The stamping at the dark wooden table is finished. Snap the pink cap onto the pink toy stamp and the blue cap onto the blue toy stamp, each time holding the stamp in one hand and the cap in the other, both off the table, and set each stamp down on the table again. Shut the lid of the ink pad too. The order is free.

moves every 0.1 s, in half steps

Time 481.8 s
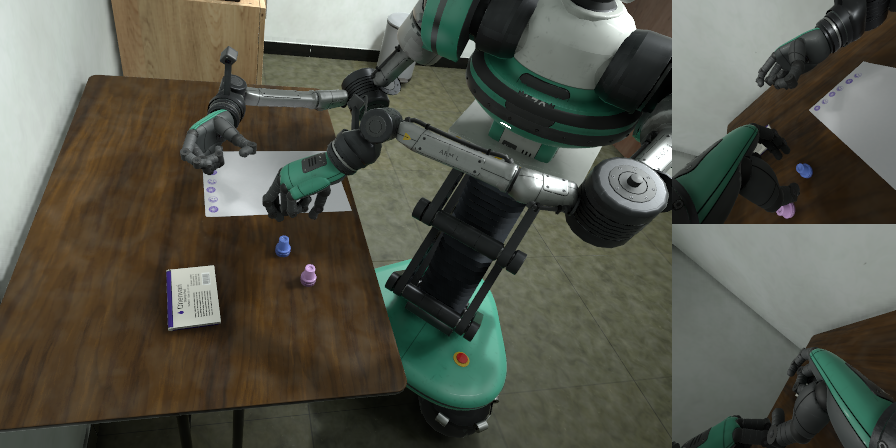C543 R474619408560504420420500440032t516515608i516579609m506544574r490540566l478539559e539631502 L506634401500600500599500512044t515482624i524423625m506424625r490459564l478461558e608586369

L551416507r500500502l500500502e529464462
L541434505e524472474
L525460502r500500501
L511484500
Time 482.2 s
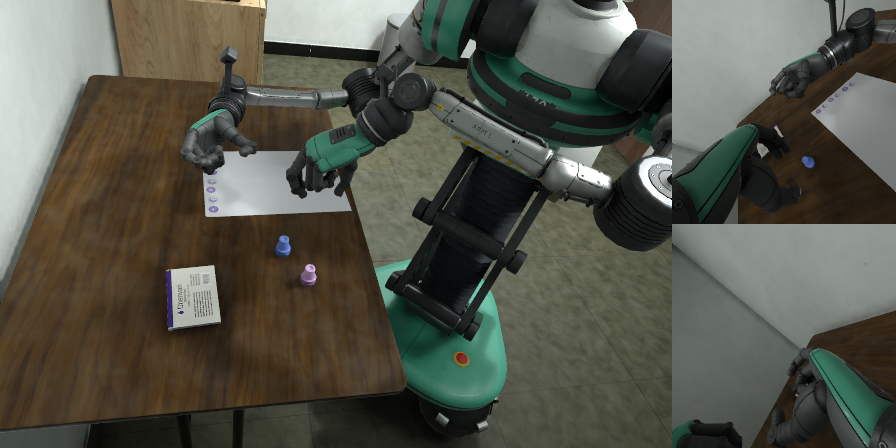C543 R475619408560504420420500440032t516515608i516579609m506544574r490540566l478539559e539631502 L514623401500600500599500512046t515484624i524423625m506423625r490459566l478461559e613580363

hold
hold
hold
hold
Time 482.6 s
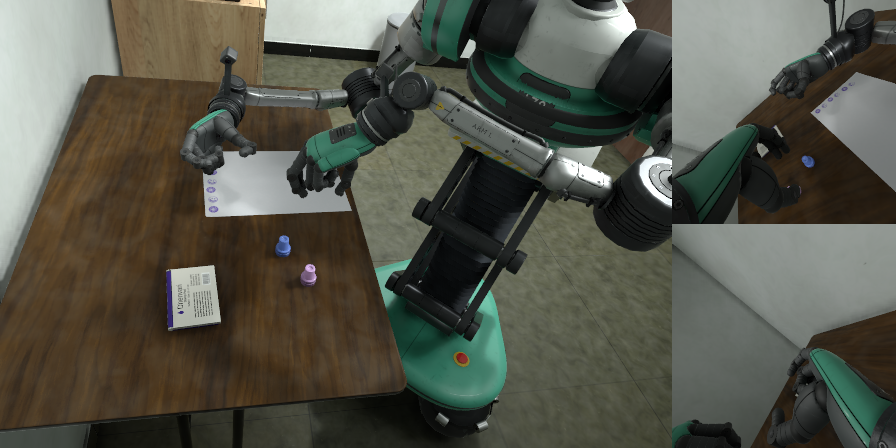C543 R474619408560504420420500440032t516515608i516579609m506544574r490540566l478539559e539631502 L514622401500600500599500512046t515484624i524423625m506423625r490459566l478461560e613580362

hold
hold
hold
hold
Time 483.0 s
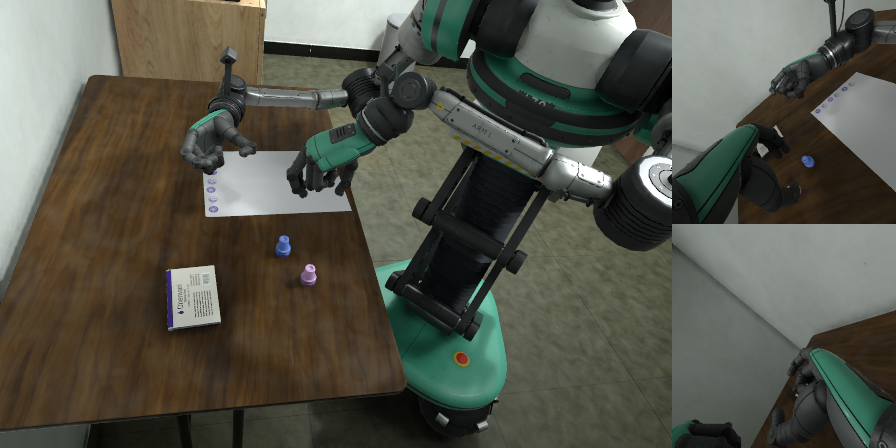C543 R474619408560504420420500440032t516515608i516579609m506544574r490540566l478539559e539631502 L514622401500600500599500512046t515484624i524423625m506423625r490459566l478461560e613580362

hold
hold
hold
hold
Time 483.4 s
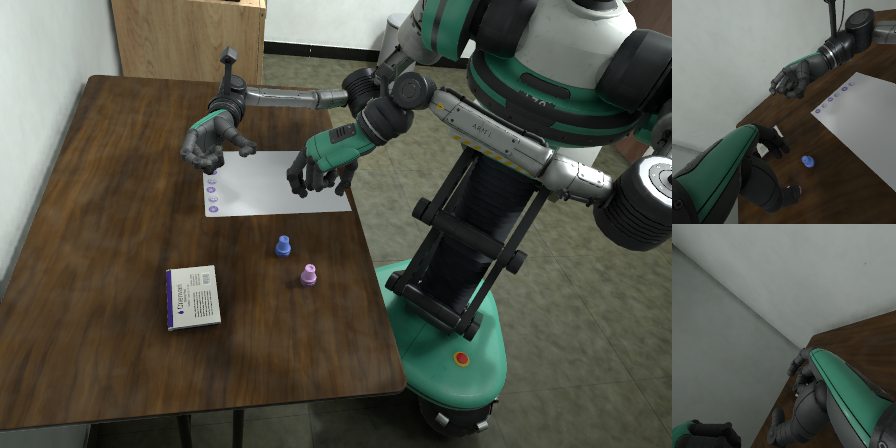C543 R474619408560504420420500440032t516515608i516579609m506544574r490540566l478539559e539631502 L514622401500600500599500512046t515484624i524423625m506423625r490459566l478461560e613580362

done
